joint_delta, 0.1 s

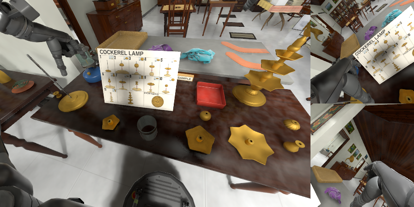R joints 124 52 -75 104 72 -36 35, 579 -107 483, 63 45 -63, 49 39 78, 72, tips 15 -12 123, 15 106 124, 6 44 74, -10 40 66, -22 39 60. L joints 81 70 -25 109 77 -105 27, 462 398 293, 0 0 -100, -100 0 0, 72, tips 15 12 123, 15 -106 124, 6 -44 74, -10 -40 66, -21 -39 60. Torso joints 163. Base. Camera 172 19 494, 60 16 -78, 21 -98 -4

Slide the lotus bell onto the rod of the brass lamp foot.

R514524500489633373517499t500500500i500500500m500500500r499500500l500500500 L500500500500500500500499t500500500i500500500m500500500l500501500
